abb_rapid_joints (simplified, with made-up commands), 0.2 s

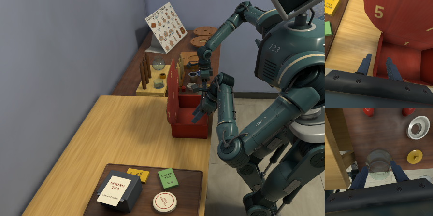R joints 87 80 -120 111 76 -58 35, 344 -401 2, 2 0 -100, 1 -100 0, 62. L joints 52 22 -74 125 25 -103 77, 402 24 120, 56 -7 -83, -11 -99 1, 40. Torso joints 405. Base. Camera 404 1023 878, 11 -81 -57, -99 -6 -10
T_ROB_R: MoveAbsJ [87.2,80.3,-120.4,111.2,75.6,-58.4,34.7], v10, fine, tool0;
T_ROB_R: g_MoveTo 61.7;
T_ROB_L: MoveAbsJ [51.9,21.8,-73.9,125.4,24.9,-103.5,76.7], v10, fine, tool0;
T_ROB_L: g_MoveTo 40.3;
Set_torso [405.1];
Set_base [0.0,0.0,0.0];

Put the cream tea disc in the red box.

T_ROB_R: MoveAbsJ [87.2,80.5,-120.4,111.4,75.5,-58.5,34.7], v10, fine, tool0;
Set_base [0.0,0.1,0.0];
